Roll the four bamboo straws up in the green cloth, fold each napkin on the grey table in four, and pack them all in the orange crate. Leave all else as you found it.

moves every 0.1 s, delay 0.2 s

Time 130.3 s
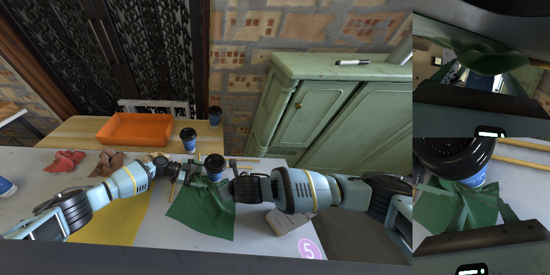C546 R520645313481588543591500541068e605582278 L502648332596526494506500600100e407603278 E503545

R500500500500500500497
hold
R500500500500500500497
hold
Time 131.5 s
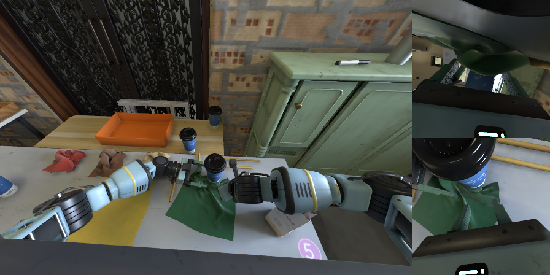C546 R520645313481588543591500541050e605582278 L502648332596526494506500600100e407603278 E503545

R508500508498485498500e510482501 L508501502
R509500509498483499500e511482500 L509501503
R509501508497483499500 L509502502
R509499508498482499500 L508501502
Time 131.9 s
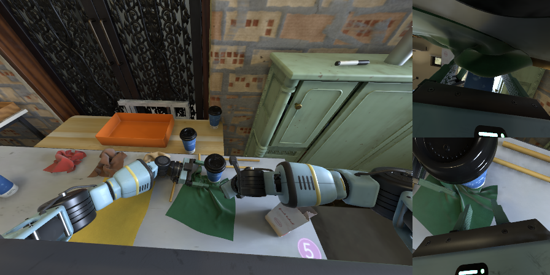C546 R522645316476589538584499554044e608578279 L504649333596526494506500600100e409603279 E503545

R509499508498482499500 L508501502
R509500508498483498500 L509501503
R507501509498483498500 L509501503
R502506508499484499500 L509501501
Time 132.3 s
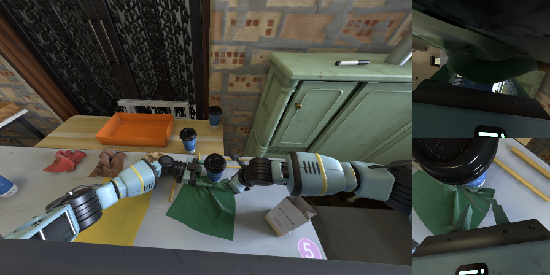C546 R526645319469591528567500574044e612572279 L508649334596526494506500600100e413604280 E503545

R497509507499484499500 L509501500
R496511506499484499500e490497509 L509501500
R496511507500485499500e489497509 L509501500
R496511506500485499500 L509501500
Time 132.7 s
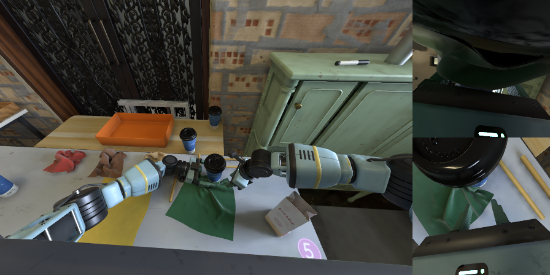C546 R526648322465592518547500588044e610569281 L512650334596526494506500600100e416604281 E503545

R496509505499486499500 L508500500
R498506503499492499500
hold
L500500500
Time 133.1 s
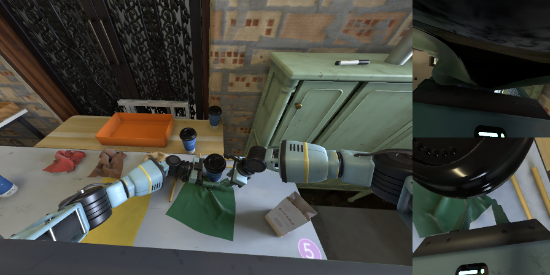C546 R525653325464593510527501596044e606568284 L516650334596526494506500600100e419605281 E503545

hold
L500500500500500500493
hold
L500500500500500500493
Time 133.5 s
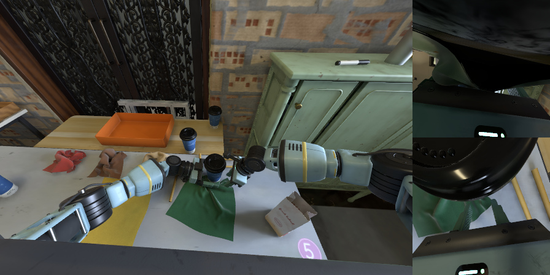C546 R525653325464593510527500596044e605569284 L516650334596526494506500600099e419605281 E503545

hold
L500500500500500500493
hold
L500500500500500500493
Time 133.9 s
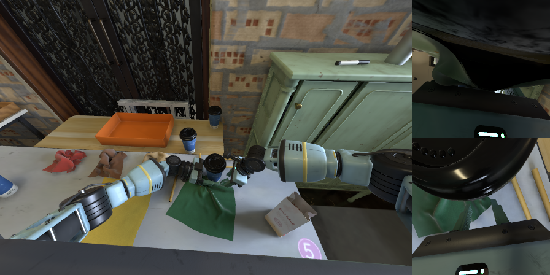C546 R525653325464593510527500596044e605569284 L516650334596526494506500600080e419605281 E503545

hold
L500500500500500500493
hold
L500500500500500500493
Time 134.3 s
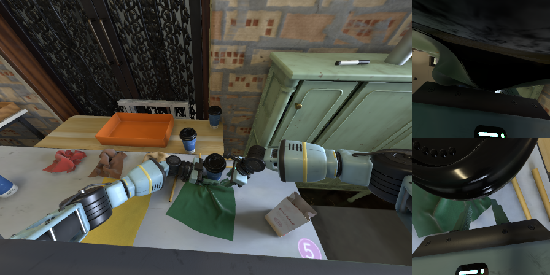C546 R525653325464593510527500596044e605569284 L516650334596526494506500600069e419605281 E503545

hold
L500500500500500500493
hold
hold
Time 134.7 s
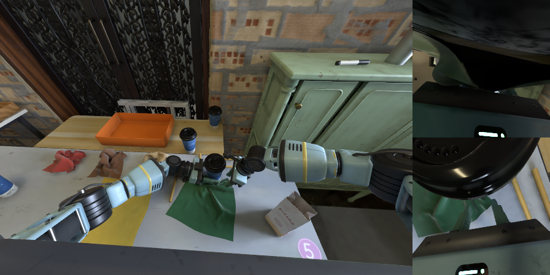C546 R525653325464593510527500596044e605569284 L516650334596527494506500600064e419605281 E503545

L500499500500500500493
hold
hold
hold
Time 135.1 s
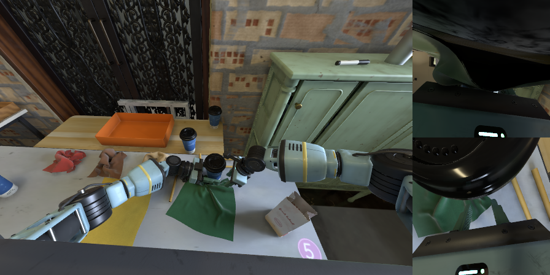C546 R525653325464593510527500596044e605569284 L516650334596527494506500600060e419605281 E503545

L500499500500500499493
L500499501500500499504
L501499500500500500504
L501499500
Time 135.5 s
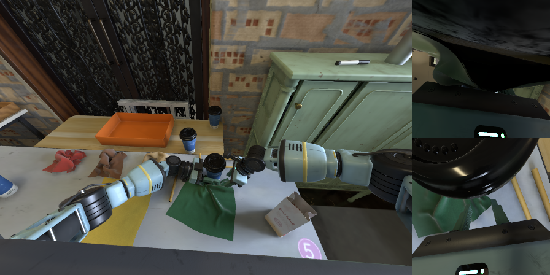C546 R525653325464593510527500596044e605568284 L516650334596526494506500600059e419605281 E503545

hold
hold
hold
hold
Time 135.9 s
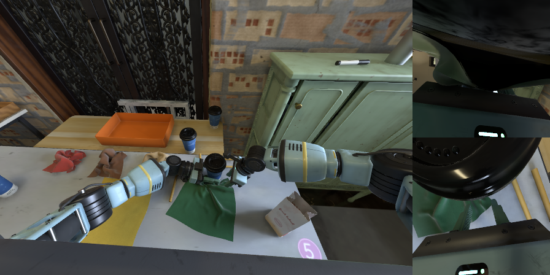C546 R525653325464593510527500596044e605568284 L516650334596527494506500600058e419605281 E503545

R496509498
R492517497
R494515497
R498508499
